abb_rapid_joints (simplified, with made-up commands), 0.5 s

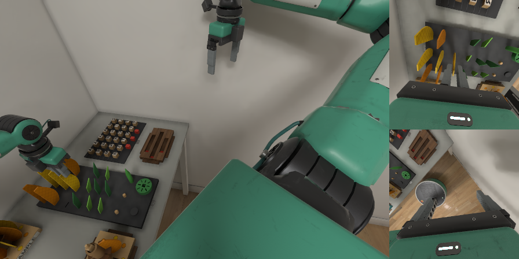R joints 15 111 -1 110 114 -96 18, 410 -527 402, 0 0 -100, 0 -100 0, 110. L joints 90 13 -102 76 93 -78 4, 651 9 126, 0 0 -100, -85 -53 0, 13. Torso joints 687. Base. Camera 110 -62 654, 47 -52 -71, -74 -67 0
T_ROB_R: MoveAbsJ [15.1,111.1,-1.2,110.1,114.3,-96.1,18.4], v10, fine, tool0;
T_ROB_R: g_MoveTo 110.0;
T_ROB_L: MoveAbsJ [89.6,13.3,-102.4,76.1,92.8,-77.6,4.4], v10, fine, tool0;
T_ROB_L: g_MoveTo 13.4;
Set_torso [687.1];
Set_base [0.0,0.0,0.0];

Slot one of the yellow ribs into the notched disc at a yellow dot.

T_ROB_L: MoveAbsJ [89.0,13.2,-102.6,75.7,92.3,-77.2,4.2], v20, fine, tool0;
T_ROB_L: g_MoveTo 0.4;
